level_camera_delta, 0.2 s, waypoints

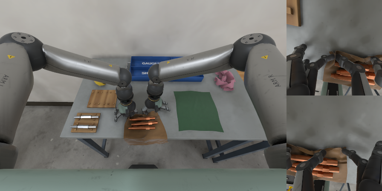R 52 656 347, -1 100 -1, 96 1 28, 42, tips 0 -31 145, 23 102 129, 0 29 147, -23 102 129. L -86 659 324, -2 100 -1, 99 2 12, 0, tips 0 11 144, 23 -78 145, 0 -6 143, -23 -77 145. Base. Head 0 54. Camera 677, 0 81 58, 100 0 0

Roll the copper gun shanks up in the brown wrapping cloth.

R500504500500500500501t500500500i500500500m500500500r500500500 L500500500t500489495i500500500m500514493r500500500 B500500500 E499500
